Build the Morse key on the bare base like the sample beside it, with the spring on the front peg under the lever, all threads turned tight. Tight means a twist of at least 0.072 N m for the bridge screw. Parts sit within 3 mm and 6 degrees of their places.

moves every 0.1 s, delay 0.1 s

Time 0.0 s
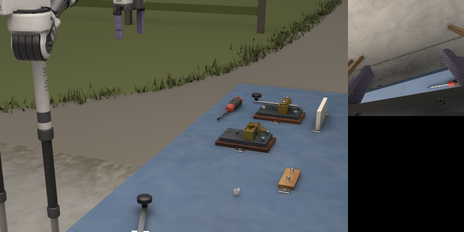C519 R463576665500600500549500587110e405542730

hold
R501500500
R503500499500500499500
R508501497499500497500
R513502494498500495500
R519503492497500493500
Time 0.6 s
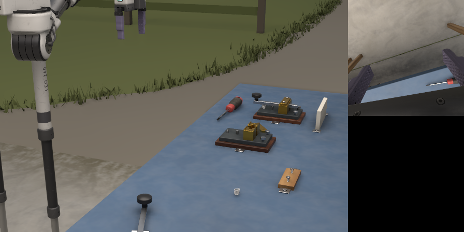C519 R465576665502600499549499587110e406542730

R525503490497500491500
R531503487496500489500e512504499
R536503484495500487500e513504498
R540501481494501486500e516506498
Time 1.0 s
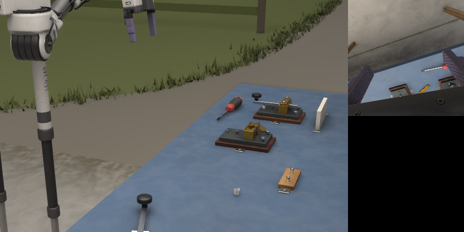C519 R476577660515599494549497587110e410544730

R544500478493501484500e519510498
R548497474492502482500e521510497
R551495470491503480500e523512496
R552492465490504478500e525514495
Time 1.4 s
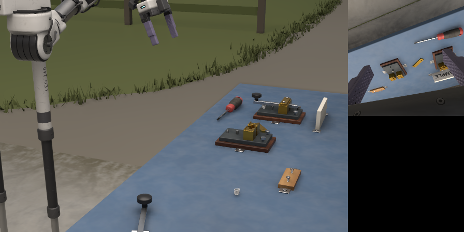C519 R492577652534593486550495587110e418547729

R552489460490506477500e527514493
R551485455489507476500e528514491
R549481450488509475500e530515489
R544477444488511474500e531517488
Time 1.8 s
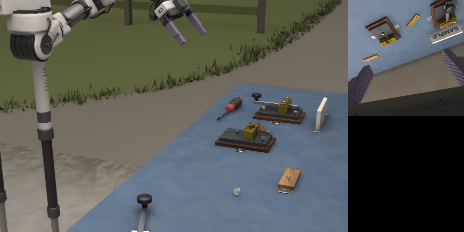C519 R516572633561572468555491583110e429552725

R537475439488514473500e532518485
R528473433487516472500e532520483
R518472429487519472500e532521481
R505473426488521472500e532520478
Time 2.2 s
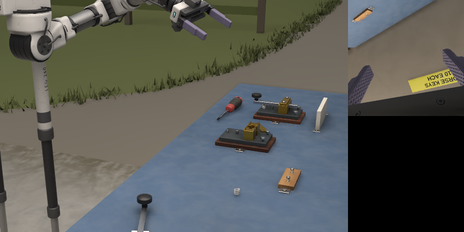C519 R530562608573539444566482573110e443559719

R494474426490523472500e531520476
R483477429492524472500e529520475
R475481433494523472500e528521473
R469485439496522471500e526521472
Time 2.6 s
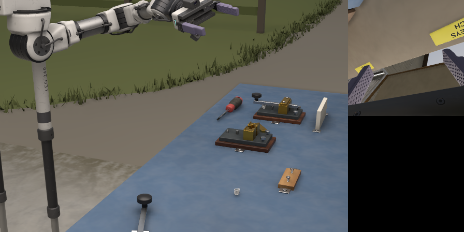C519 R527552579559504419576463553110e455566709

R468489446498521471500e523518472
R469493454501518471500e519515475
R471497461502515470500
R474501466504512469500
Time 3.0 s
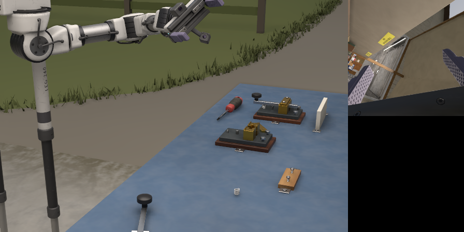C519 R514548557531485406566433533110e465573698

R479505470505510470500e514510476
R483508472506508470500
R485514473507507470500
R487519473509506470500
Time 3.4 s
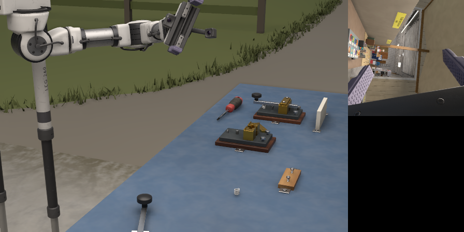C519 R505550545511482402535409520110e471577688

R489524474510505470500
R492528475511504471500e509506478
R495532475512503472500
R500536476513502474500
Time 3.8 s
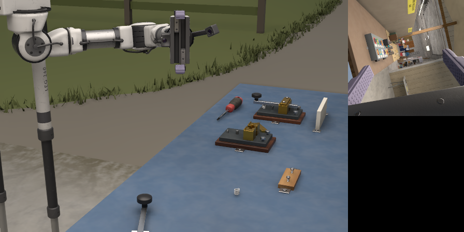C519 R501560534498495400495400505110e474578679

R503536478513502474500
R506539480514501475500
R509539481514500475500e506511478
R512538483514499476500
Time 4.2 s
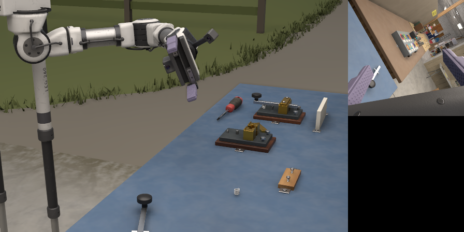C519 R502574526497512401463407490110e477574671

R517540485515498477500
R518537487515498478500
R519533490514497480500
R521531492514496480500e503514482
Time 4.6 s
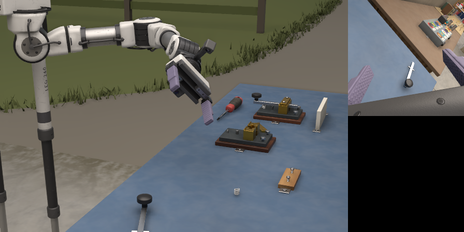C519 R509591519507533406434431471110e478572662

R521528493513496481500
R525528495513495483500
R522522495512495483500
R519519497511495485500
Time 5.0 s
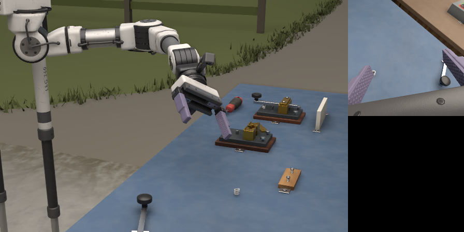C519 R517603516522546414422456457110e479573655

R519517499510495486500
R519514499510496487500
R516511500509496489500
R514509500507496490500
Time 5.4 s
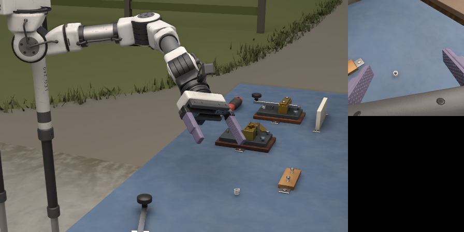C519 R524609515535552422418476448110e479567648

R513508500506496491500
R511507500506497492500
R509505501505498493500
R507503501504498495500
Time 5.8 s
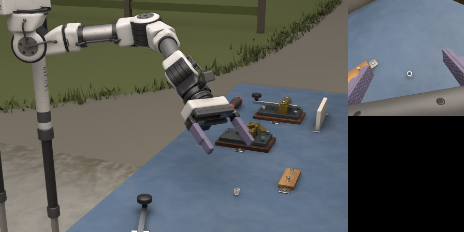C519 R530612515547553429419494442110e479567644

R506503501502498496500
R504502500
R502502500501499499500
hold
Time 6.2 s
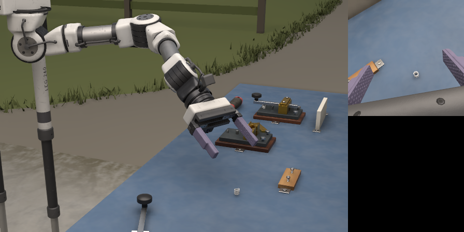C519 R532614516550553432420499440110e479568642

hold
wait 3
R500498500
hold
hold
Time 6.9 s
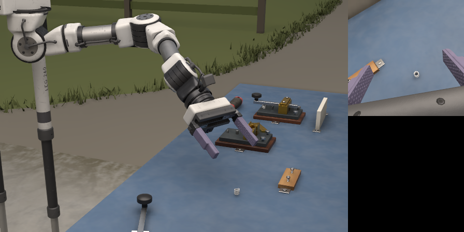C519 R532613516551553433420500440110e479567642

hold
R501504496500500500460
R502510492500501500460
R502522488500501500460
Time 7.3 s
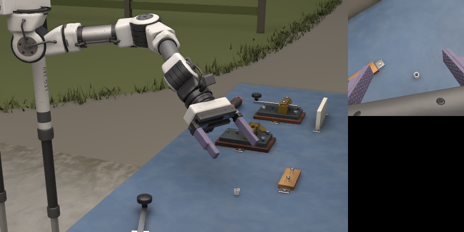C519 R532614515551553432420500440110e479568641

R502532487500501499500
R502536490500501499500
R501534494500501500460
R500527498500501500460e500516494
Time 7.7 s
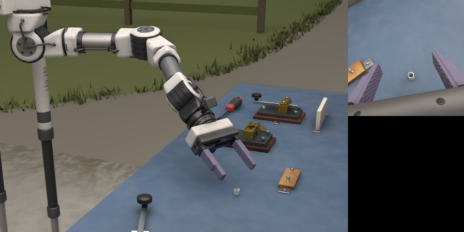C519 R533625510550553432419500441080e479576636

R500522499500500500466e499513497
R500514500e499509500
R500508500e499506501
Re500502499
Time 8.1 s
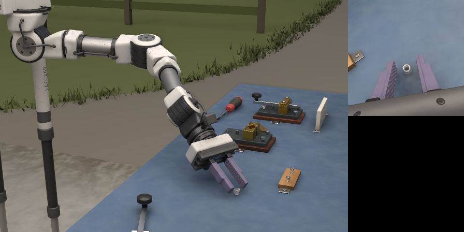C519 R533634510550553432419500441032e478582634

R500502500
R500500500
hold
hold
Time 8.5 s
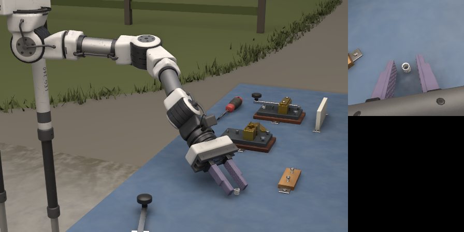C519 R533635510550553432419500441032e478582634

hold
R500501500
R500501500
R500501500
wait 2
R500500500500500500468
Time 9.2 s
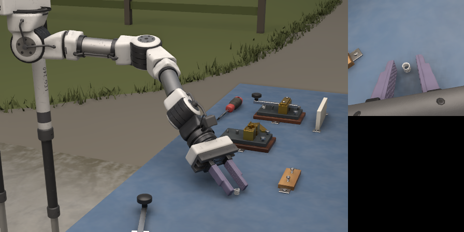C519 R533636510550553432419500441032e478583634

hold
hold
hold
hold
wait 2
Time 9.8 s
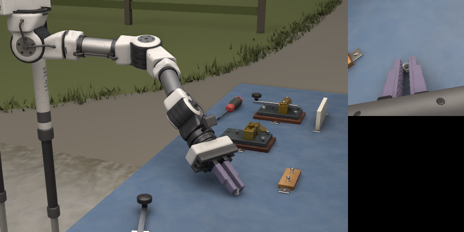C519 R533636510550553432419500441011e478583634

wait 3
R500493501
R500486505
R501478520500498500500
R501475537500496500500
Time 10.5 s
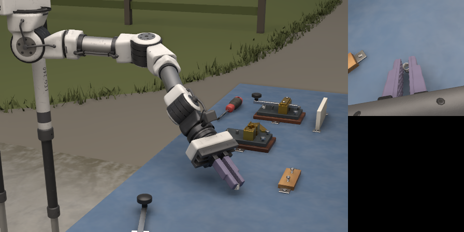C519 R533632511550553432419500441010e479581635

R502477553500493500500e503486548
R503480560500490500500e499487554
R503485564500487500500e497491552
R503489565500486500500e494495549
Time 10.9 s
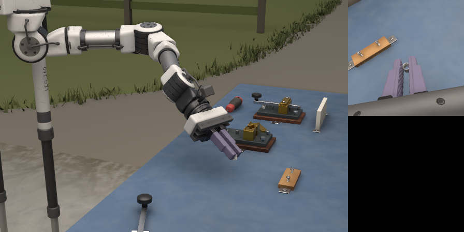C519 R534623533558553438427500432010e480575653

R503488565500485500500e491495549
R503493567500484501500e489498545
R504493567500484501500e487496543
R503496567500485500500e484496544
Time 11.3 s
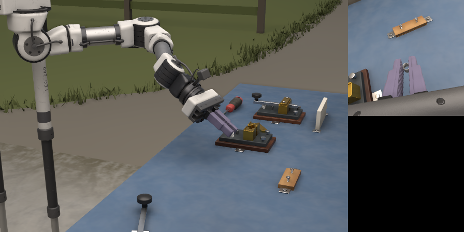C519 R535618560569553451443500418010e476574674

R503499567500486500500e482498542
R503504565500488500500e479499543
R502509555501491500500
R501515543501494500500
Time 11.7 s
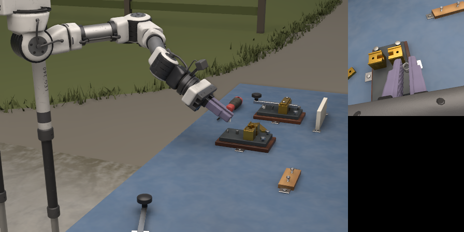C519 R536618587577553464458500409010e469573692

R501516524
R500515509
R500509501
hold
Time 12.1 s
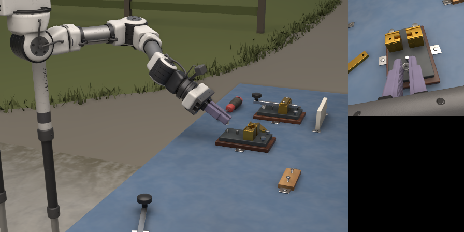C519 R537624595578553468462500408010e464576699

hold
hold
R501502499
R502503498
R502504499
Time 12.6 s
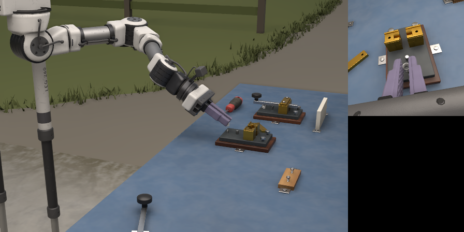C519 R537625595578553468462500408010e464577699

R501504499
R500506500
R500507500e501501499
R500507500
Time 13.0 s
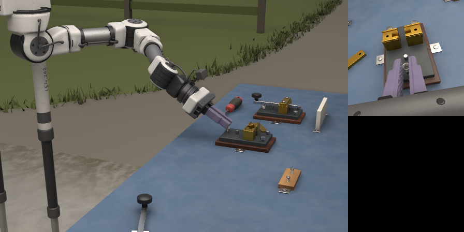C519 R537627595578553468462500408010e465579699

R500506500
R500506500
R500505500
hold
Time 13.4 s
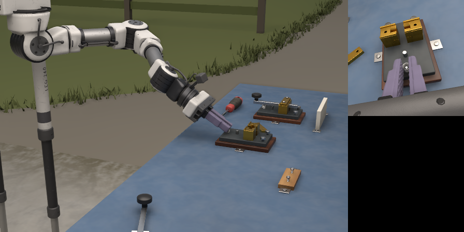C519 R537629595578553468462500408010e465580698

hold
R500502500500500500512
hold
hold
hold
